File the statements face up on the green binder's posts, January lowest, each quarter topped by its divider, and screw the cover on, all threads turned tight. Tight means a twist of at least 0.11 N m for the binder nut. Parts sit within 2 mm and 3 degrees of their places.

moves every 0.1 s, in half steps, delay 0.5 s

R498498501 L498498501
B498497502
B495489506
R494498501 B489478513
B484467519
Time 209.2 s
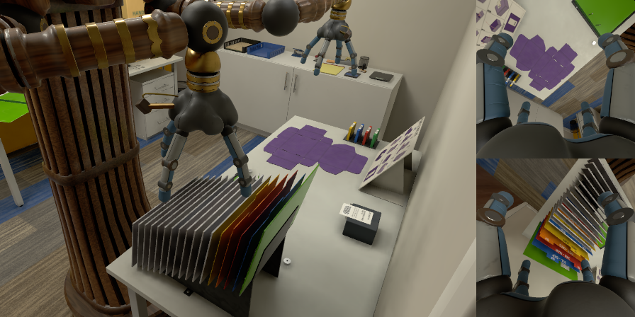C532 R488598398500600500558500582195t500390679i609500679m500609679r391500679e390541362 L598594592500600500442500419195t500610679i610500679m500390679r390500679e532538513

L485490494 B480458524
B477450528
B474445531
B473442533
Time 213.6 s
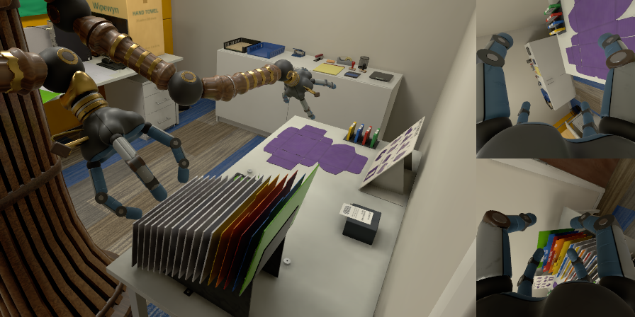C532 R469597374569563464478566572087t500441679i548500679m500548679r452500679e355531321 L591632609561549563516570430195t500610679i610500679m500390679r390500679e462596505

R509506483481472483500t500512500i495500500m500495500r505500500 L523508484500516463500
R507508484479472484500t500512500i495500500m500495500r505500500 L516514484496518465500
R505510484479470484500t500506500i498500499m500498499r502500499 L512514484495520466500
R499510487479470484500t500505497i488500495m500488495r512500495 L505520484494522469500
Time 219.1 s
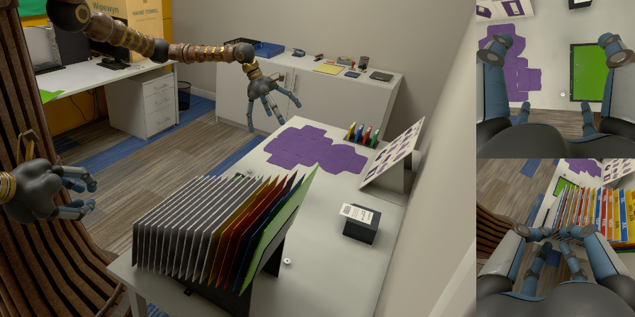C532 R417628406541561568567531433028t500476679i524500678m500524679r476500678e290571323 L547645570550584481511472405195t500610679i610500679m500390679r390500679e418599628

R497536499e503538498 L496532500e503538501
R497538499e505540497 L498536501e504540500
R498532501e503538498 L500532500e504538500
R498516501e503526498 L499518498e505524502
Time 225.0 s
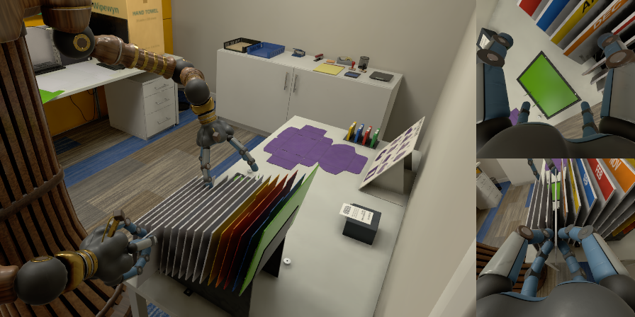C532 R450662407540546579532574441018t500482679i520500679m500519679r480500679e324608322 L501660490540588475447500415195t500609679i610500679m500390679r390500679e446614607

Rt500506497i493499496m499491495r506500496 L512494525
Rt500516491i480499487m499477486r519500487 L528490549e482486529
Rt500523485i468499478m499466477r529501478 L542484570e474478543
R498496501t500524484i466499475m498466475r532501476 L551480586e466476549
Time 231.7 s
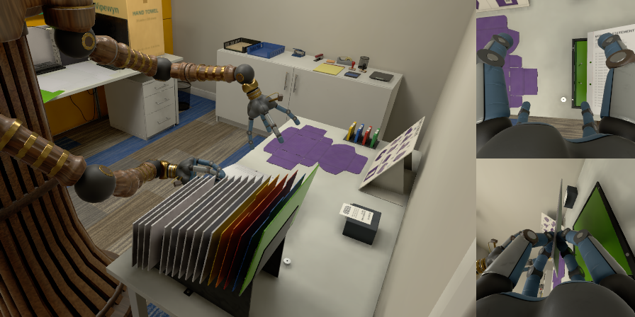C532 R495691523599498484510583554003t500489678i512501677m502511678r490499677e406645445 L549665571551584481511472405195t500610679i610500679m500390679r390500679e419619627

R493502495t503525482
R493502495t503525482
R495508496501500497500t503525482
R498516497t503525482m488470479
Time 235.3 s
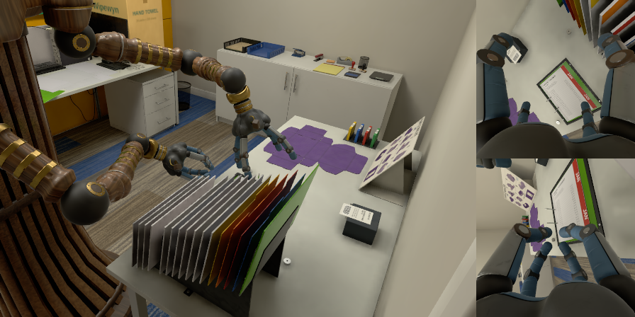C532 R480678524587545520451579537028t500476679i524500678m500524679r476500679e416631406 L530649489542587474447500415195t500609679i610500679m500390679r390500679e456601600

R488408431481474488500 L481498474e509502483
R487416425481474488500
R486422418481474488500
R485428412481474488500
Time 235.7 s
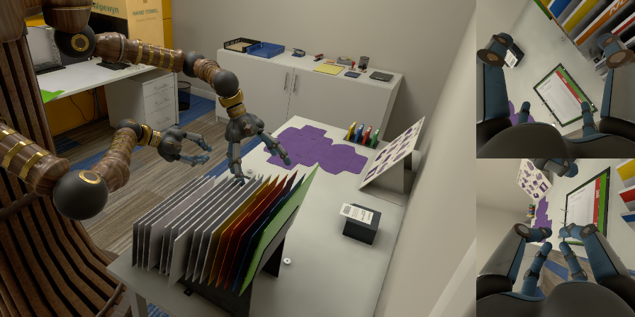C532 R478656515586541531453587516028t500476679i524500678m500524679r476500679e421612390 L524649480542587474447500415195t500609679i610500679m500390679r390500679e459602595

R485436405481474488500
R485442400481474488500
R484448399481474488500
R485454396482474485500
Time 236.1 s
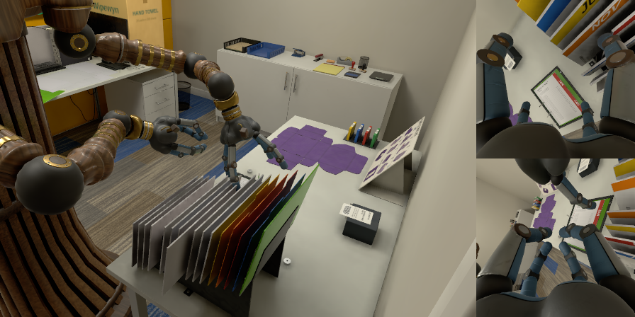C532 R475637499582538542460592495028t500476679i524500678m500524679r476500679e417588368 L522649476542587474447500415195t500609679i610500679m500390679r390500679e461602593

R485462393482474485500
R484468392483474487500
R485474389483474487500
R484480387482474485500
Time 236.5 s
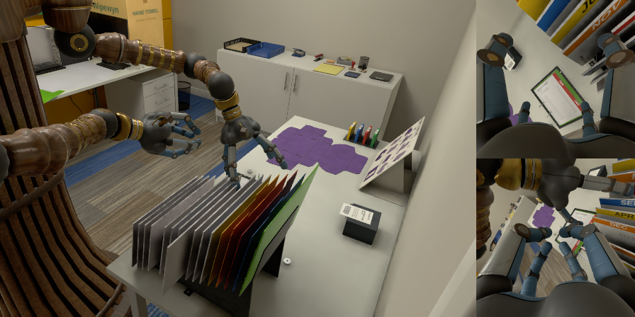C532 R471625478577538552472593475028t500476679i524500678m500524679r476500679e400563345 L522649476542587474447500415195t500609679i610500679m500390679r390500679e460602593

R486486386482474485500
R488492385483474487500
R488498385483474487500
R489504387484474484500
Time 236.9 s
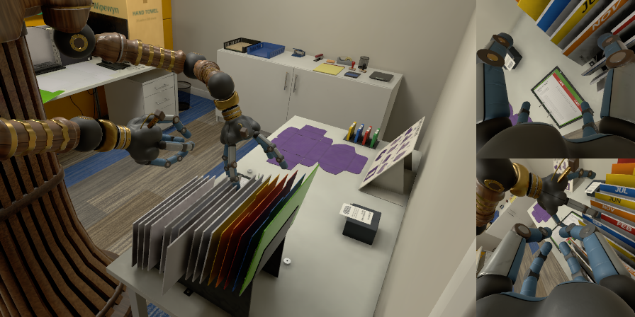C532 R467618456570537561488590459028t500476679i524500678m500524679r476500679e373547330 L522649476542587474447500415195t500609679i610500679m500390679r390500679e460602593

R490510389484474484500
R490518389483474487500e441564485
R492524389482476485500e456560491
R494532393484476484500e471562493 L498498501
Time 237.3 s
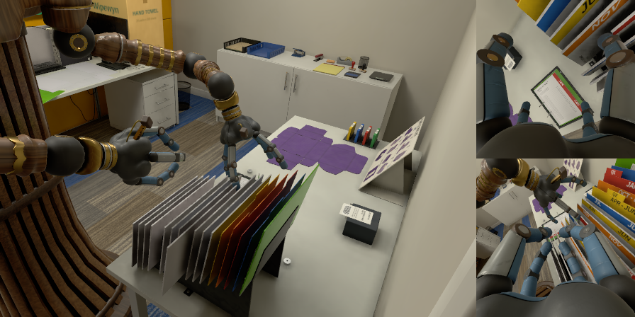C532 R463617431561539569506584447028t500476679i524500678m500524679r476500679e347548320 L522649476542587474447500415195t500609679i610500679m500390679r390500679e460602593

R496542399485474486500
R496554403483476487500
R501568412486480487500
R505576424487482489500
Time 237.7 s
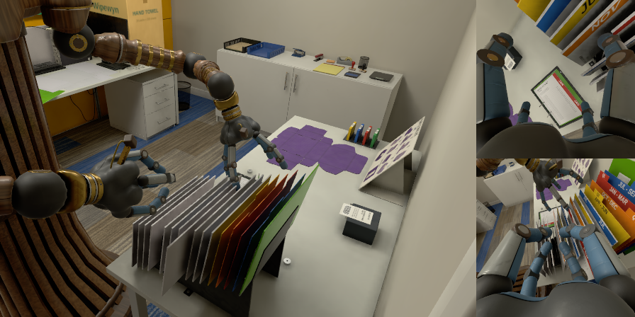C532 R461621407552542575527575440028t500476679i524500678m500524679r476500679e331562316 L522649476542587474447500415195t500609679i610500679m500390679r390500679e460602593

R505574444492488493500e528550505
R506562467
R505538484
hold
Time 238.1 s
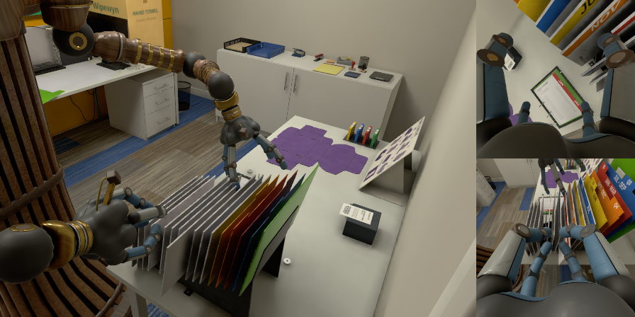C532 R459632386543545579545565439028t500476679i524500678m500524679r476500679e328576316 L522649476542587474447500415195t500609679i610500679m500390679r390500679e460601593

hold
R499498503
hold
hold
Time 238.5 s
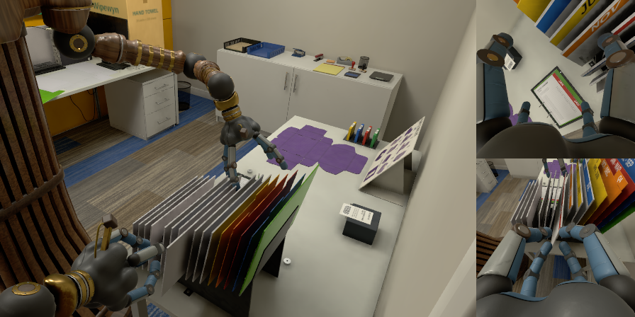C532 R460645377540545580551561440028t500476679i524500678m500524679r476500679e331585317 L522648476542587474447500415195t500609679i610500679m500390679r390500679e461602593

R501500502 L499500503
hold
L500500504
R499498503
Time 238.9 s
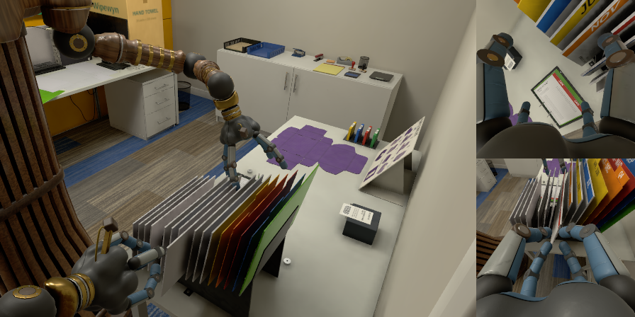C532 R460645377540546579551561439028t500476679i524500678m500524679r476500679e331585317 L522648476542587474447500415195t500609679i610500679m500390679r390500679e461602593

hold
hold
R503502510504506507500
R510504517507510517500
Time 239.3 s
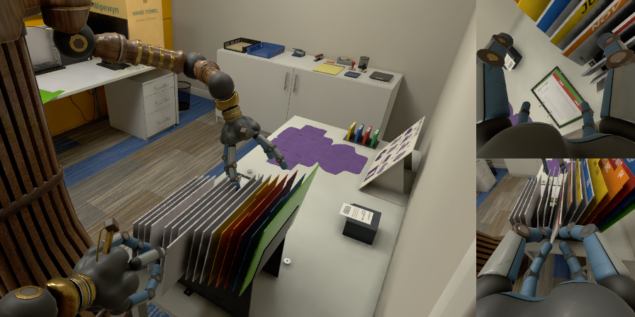C532 R460646377540546579550561439028t500476679i524500678m500524679r476500679e331585317 L522649476542587474447500415195t500609679i610500679m500390679r390500679e460602593

R517508525510512522500
R521510529511512524500
R523510537508510514500
R523510544503504505500t500503500i498500500m500497500r502500500
R522510547t500505500i496500500m500495500r504500500e541504507 L497498502
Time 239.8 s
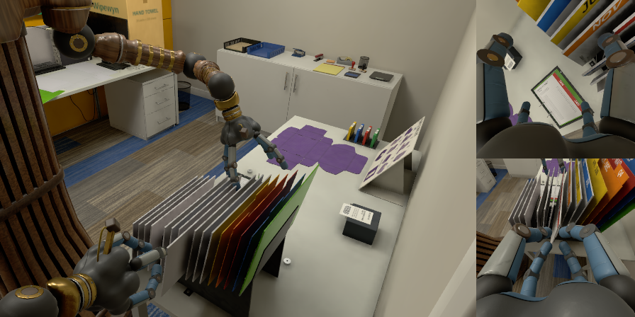C532 R461646379540546579546564439028t500476679i524500678m500524679r476500679e333584317 L522649476542587474447500415195t500609679i610500679m500390679r390500679e460602593

R525510548t500505500m500495500r504500500e543502508
R524510546t500505500i496500500m500494500r505500500
R520508539t500505500i496500500m500494500r505500500
R511504524t500505500i496500500m500494500r505500500
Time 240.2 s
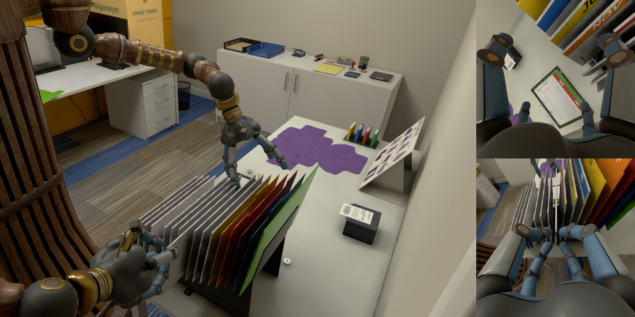C532 R466649385540546579532574441028t500477679i524500678m500524679r476500679e340583318 L522649476542587474447500415195t500609679i610500679m500390679r390500679e460602593

Rt500505500i495500500m500494499r505500500
Rt500500499i495500500m500499499r505500500
Rt500500499i499500500r505500500 L500496504
Rt500506497i494500496m499492496r506500496 L511494524
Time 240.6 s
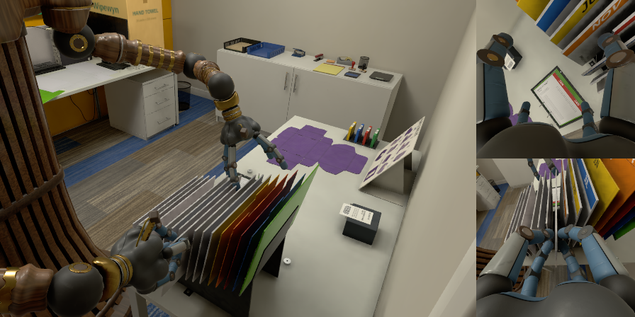C532 R472651395540546579532574441015t500483679i519500679m500518679r481500679e348584319 L522649476542587474447500415195t500609679i610500679m500390679r390500679e460602593

Rt500516492i481500488m499478488r518501488 L526490545e487494526
Rt500523486i469499478m499467478r529501478 L537486566e481488539
R498496504t500524484i467498476m498465474r532501476 L548482581e476488543
R498486501 L552482588e475490542
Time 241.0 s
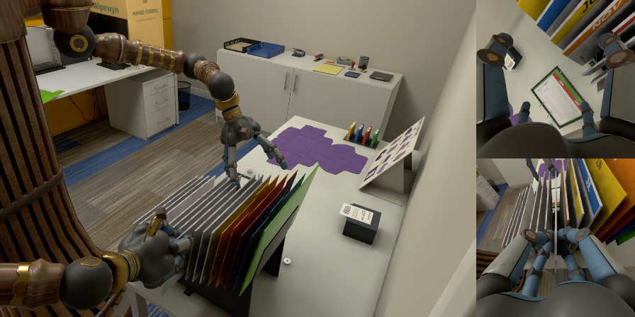C532 R473652397540546579532574441010t500485679i515500680m501515680r486500680e348584319 L522649476542587474447500415195t500609679i610500679m500390679r390500679e460602593

R502470499r530501477 L549486590497498499500e474490540
R507446496m497467475 L543494593497494499500e470498540
R510422494 L538500596496488500500e468508537
R511404491 L527510597492482502500e462518535
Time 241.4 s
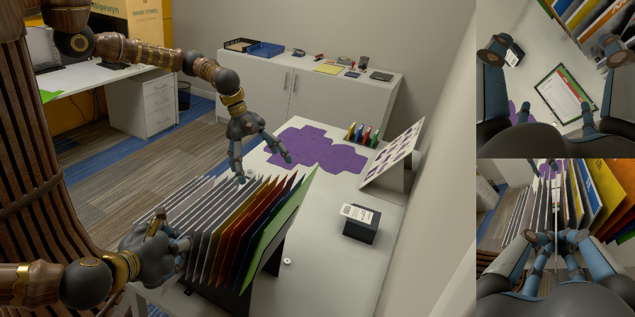C532 R473652397540546579532574441003t500489678i513501677m502512678r489499677e348584319 L529647487542587474447500415195t500610679i610500679m500390679r390500679e456600602

R513394490 L519520598490476503500e456526536
R513390490i469496477r529502479 L514528598490472503500e454532533
R516392491 L509532596489470501500e452536529
R515392489 L508532595488470502500e451534528
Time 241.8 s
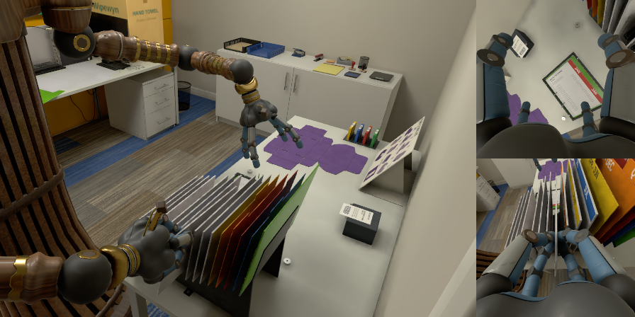C532 R474643396540547579532574441002t500489678i512501677m502511678r490499677e348577319 L540645507543586474450499414195t500610679i610500679m500390679r390500679e449599612

R515392489 L509532596489470504500e455534521
R513392490 L509532596489470504500e459534516
R514392492i469495477m496467476r529503479 L508532595489470504500e461530516
R516394496504502500500 L508532595490470503500e463528512
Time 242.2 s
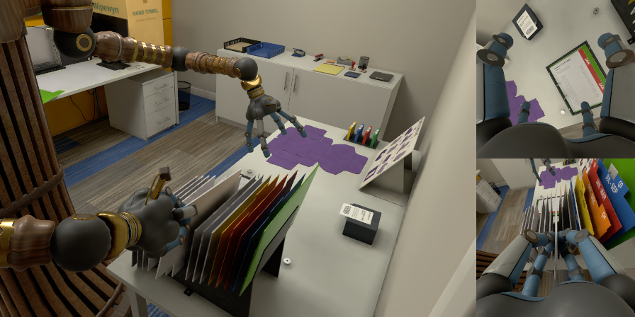C532 R477621394540547579532573440002t500489678i512501677m502511678r490499677e349563319 L544650529545586475466491406195t500610679i610500679m500390679r390500679e437606620

R518400508505506502500 L506532591490472503500e465526508
R521426541508514502500 L504526576490476503500e475520505
R518456577512520505500 L504518555494482501500e485514502
R510490598515524506500 L501508530497490499500
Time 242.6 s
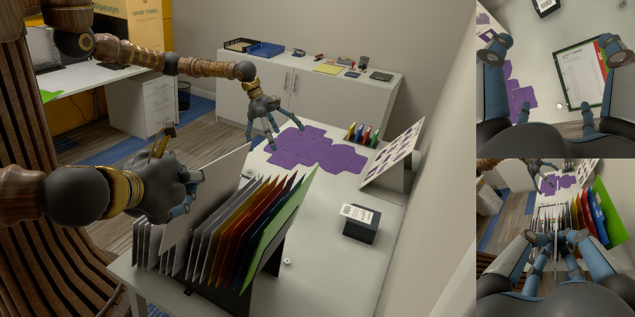C532 R481597392540547579532573440002t500489678i512501677m502511678r490499677e350550321 L547657550548585478489480403195t500610679i610500679m500390679r390500679e426613625

R501516603517524506500 L499500510
R494532602517526506500i469494477m495468476r529504479 L497498499
R490540600517526506500
R489546598517526506500
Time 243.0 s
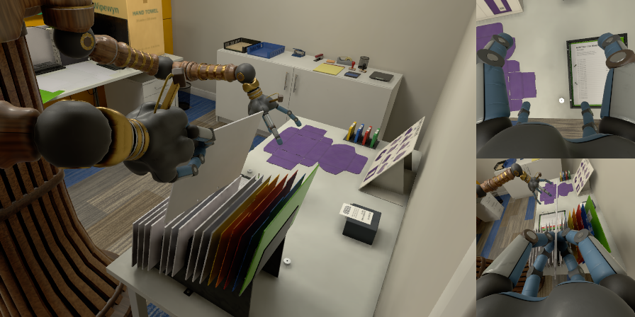C532 R486579398544545577526576441002t500489678i512501677m502511678r490499677e352538324 L549664568550584480509473404195t500610679i610500679m500390679r390500679e419618627

R488552596517526506500
R487556595516526505500
R486558593518528504500e569522521
R485560591521528504500t501523484i469493477m494468476r529505479
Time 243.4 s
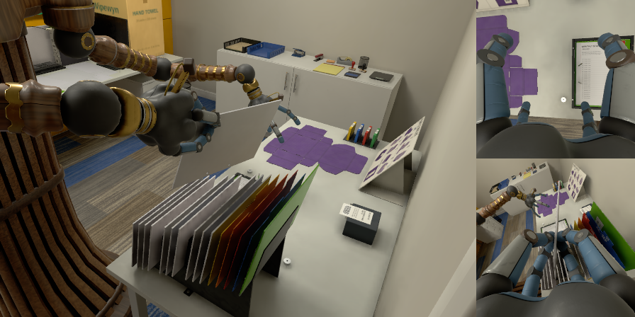C532 R488583420555540573510584446002t500489678i512501677m502511678r490499677e355534326 L549665571551584481511472405195t500610679i610500679m500390679r390500679e419619627

R486564589521528504500
R488564588521528504500
R488566588520526503500
R488568588522528502500
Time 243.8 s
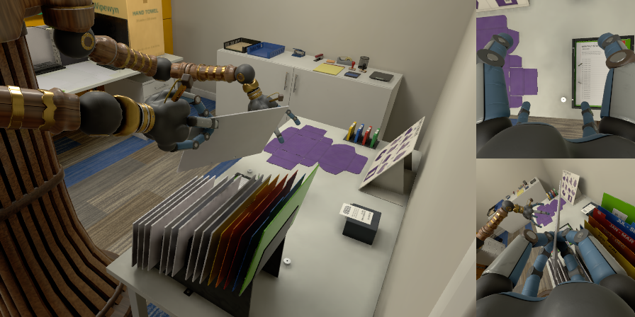C532 R487594441567534566497590456002t500489678i512501677m502511678r490499677e367534331 L549665571551584481511472405195t500610679i610500679m500390679r390500679e419619627

R488570588523528501500t501523484i469492477m493468476r529506479
R488570585523528501500t501523484e593644578
R490572579522526499500t501523484e578644589
R491570577522526499500t501523484e559656595
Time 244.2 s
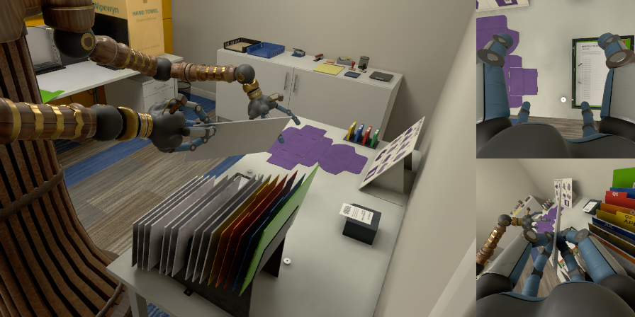C532 R486607460579528555486595473002t500489678i512501677m502511678r490499677e387551337 L549665571551584481511472405195t500610679i610500679m500390679r390500679e419619627

R493572573524526498500t501523484i469491477e542658603
R495574572525526495500t501524484e531648611
R496578574524528493500t501524484
R498582573524528493500t502524484i469491476m492468476
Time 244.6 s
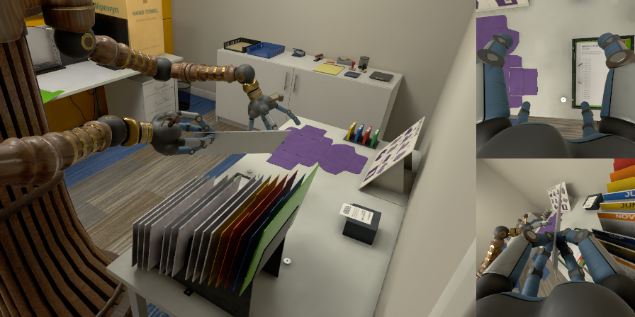C532 R485622478588521542480598492002t500489678i512501677m502511678r490499677e407581353 L549665571551584481511472405195t500610679i610500679m500390679r390500679e419619627

R500586569524526493500t502524483
R503588565526526492500t502524483i469490476
R506590563525526491500t502524483r529507478
R509592557524526489500t502524483e474578628
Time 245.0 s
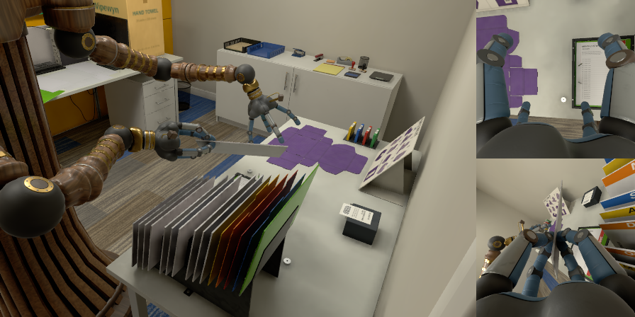C532 R485638494595514527482598513002t500489678i512501677m502511678r490499677e414613376 L549665571551584481511472405195t500610679i610500679m500390679r390500679e419619627

R513594552524526489500t502524483r529507479e471564627
R517596546520522491500t502524483m491468476e468552622
R521598537518518492500t502524483i469489476e468538615
R521586525515514494500t502524483e475524597
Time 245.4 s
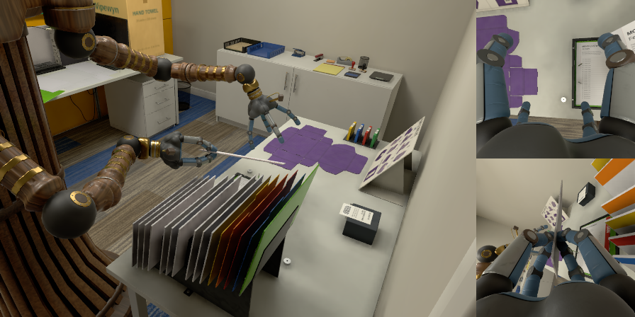C532 R487657508599507509490594533002t500489678i512501677m502511678r490499677e411637403 L549665571551584481511472405195t500610679i610500679m500390679r390500679e419619627

R518568515510510497500t502524483
R511538507505504497500t502524483
R503512501t502524483
Rt502524483m490468476r529508479
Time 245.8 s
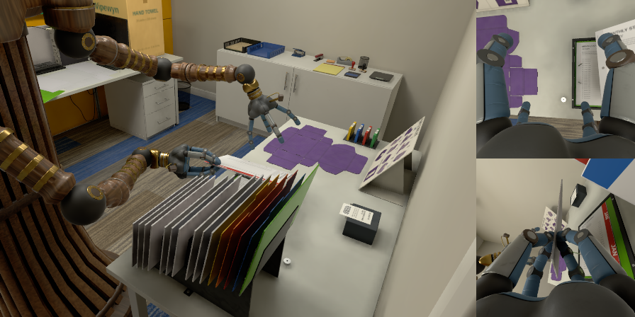C532 R491678519600501491504587548002t500489678i512501677m502511678r490499677e404648429 L549665571551584481511472405195t500610679i610500679m500390679r390500679e419618627

Rt502524483
Rt502524483i469488476
Rt502524483
Rt502524483
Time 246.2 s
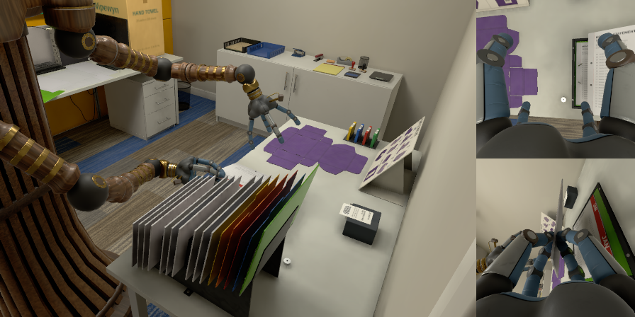C532 R494690522599498484510584553002t500489678i512500677m502511678r490499677e401651439 L549665571551584481511472405195t500610679i610500679m500390679r390500679e419619627

R497496499501500497500t502524483 L496496498
R496496498t502524482m489468476r529508478
Rt502524482
Rt502524483 L496496498
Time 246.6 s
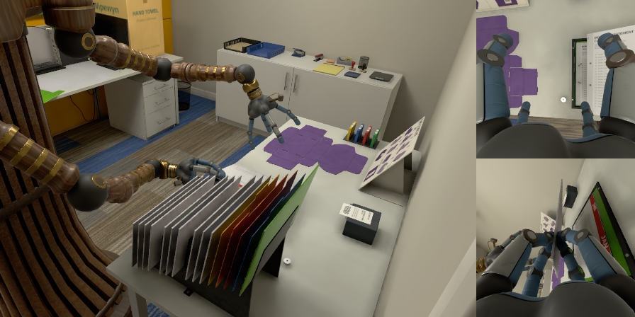C532 R494690522599499485509584553002t500489678i512500677m502511678r490499677e401651439 L549665571551584481511472405195t500610679i610500679m500390679r390500679e419619627

Rt502525483i469487476
R502500503501500497500t502525483r529509478
R513514518504500495500t503525483m489469476
R520526530504500495500t503525482
R516528528504500495500t503525482
R509522516t503525482m488469476
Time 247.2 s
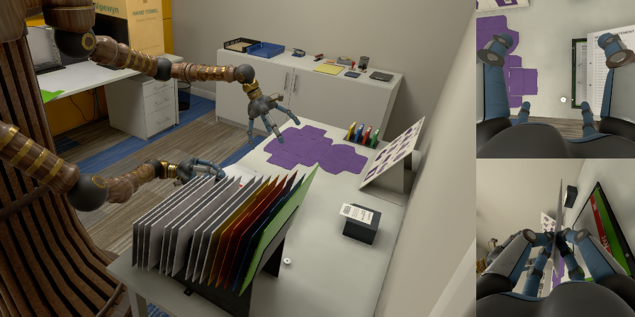C532 R494690522599499485509584554002t500489678i512500677m502511678r490499677e401651439 L549665570551584481511472405195t500610679i610500679m500390679r390500679e419619627

R499516503t503525482
R495508496t503525482
R493502495t503525482i469486476
R494502497t503525482
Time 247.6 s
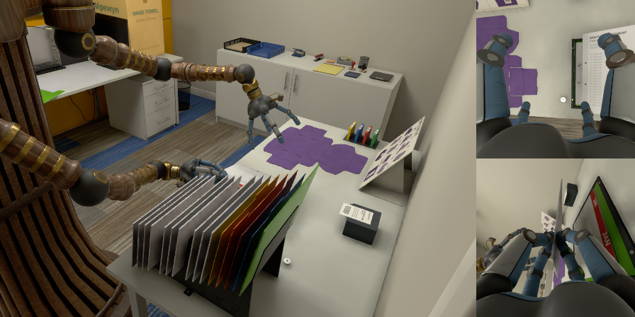C532 R498694526599497485511583555002t500489678i512500677m502511678r490499677e400650449 L549665571551584481511472405195t500610679i610500679m500390679r390500679e419619627

R496508498t503525482
R499516498t503525482
R497524499t503525482m488469477r529510478
R497524499t503525482m487469477
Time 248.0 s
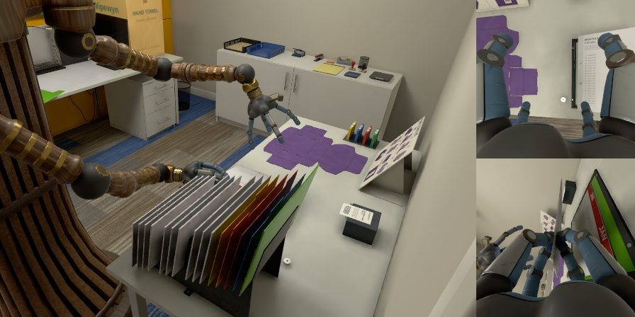C532 R498698527599497485511582556002t500489678i512500677m502511678r490499677e399650451 L549665570551584481511472405195t500610679i610500679m500390679r390500679e419619627

R496514498t503525482
R496502498t503525482
Rt503525482i469485476
Rt503525482
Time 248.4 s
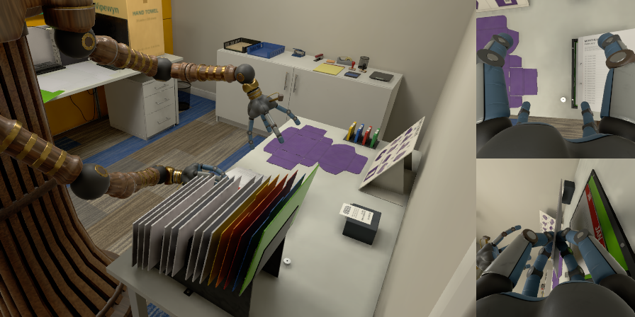C532 R498701527599497485511582556002t500489678i512500677m502511678r490499677e397651453 L549665571551584481511472405195t500610679i610500679m500390679r390500679e419619627

Rt503525482
Rt503525482
Rt503525482m486469477
Rt503525482
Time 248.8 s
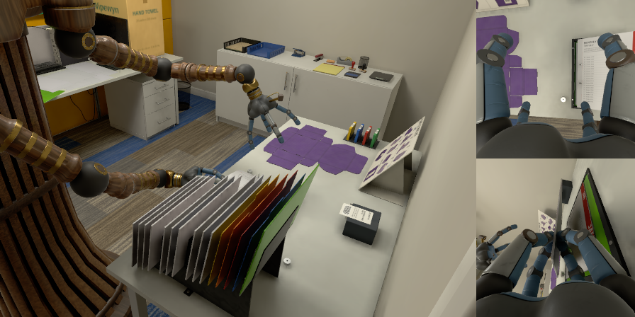C532 R498704527599497485511582556002t500489678i512500677m502511678r490499677e397651455 L549665571551584481511472405195t500610679i610500679m500390679r390500679e419619627

R496496498t503525482
Rt503525482
Rt504525482i469484476r529511478
R496498498500500500500t503523484i470489478m491471479r527506480
R497500499495500503500t501511494i486493492m496487493r513504493
R501500502488500507500t500499500i500499500m500501500r500501500
R496502505493496516500t500499500i501500500r499500500
R485504506503492526500t500499499i501500499m500501499r499501499
R481508506511488531500t500499499i501499499m500501499r499501499e514502439
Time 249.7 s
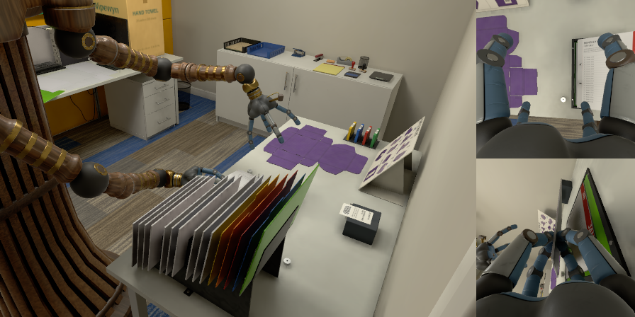C532 R498704527599498485511582556002t500489678i512500677m502511678r490499677e397651454 L549665571551584481511472405195t500610679i610500679m500390679r390500679e419619627

R481510506512486533500t500497499i502499499m500503499r497501499
R481512506512486533500t500491500i509499500m498510500r490501500
R482512508512486533500i510499500m498510501r489501501
R483514507512486533500t500494501i509498500m498507501r492501502
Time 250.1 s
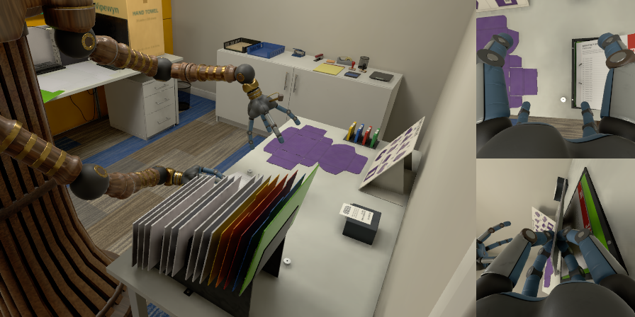C532 R497706528599510488498585553008t500486679i516501679m503513679r487498678e398652448 L549665571551584481511472405195t500610679i610500679m500390679r390500679e419619627

R484514504512486533500i506498500r497500501
R468510488508490523500
R445502464503494510500i500499500
R443476464497494502500i498500500e486510443 L484496488503506501500
